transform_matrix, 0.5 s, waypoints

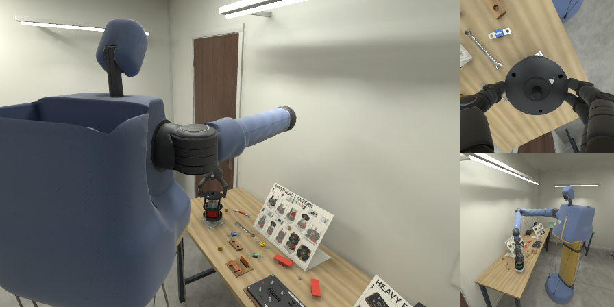R 738 -98 1040, -1 2 -100, -17 99 2, 112, tips 0 -70 177, 15 65 178, -15 65 178. Base. Camera -627 -501 1780, 92 21 -32, 23 -97 3
matrix: -0.986 -0.165 -0.008 0.738 -0.165 0.986 0.018 -0.098 0.005 0.020 -1.000 1.040; gripper: 0.112; thumb: 0.000 -0.070 0.177; index: 0.015 0.065 0.178; middle: -0.015 0.065 0.178
base: 0.000 0.000 0.000

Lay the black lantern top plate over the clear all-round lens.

matrix: -0.986 -0.165 -0.007 0.737 -0.165 0.986 0.019 -0.098 0.004 0.020 -1.000 1.011; gripper: 0.097; thumb: 0.000 -0.048 0.177; index: 0.015 0.047 0.178; middle: -0.015 0.045 0.178
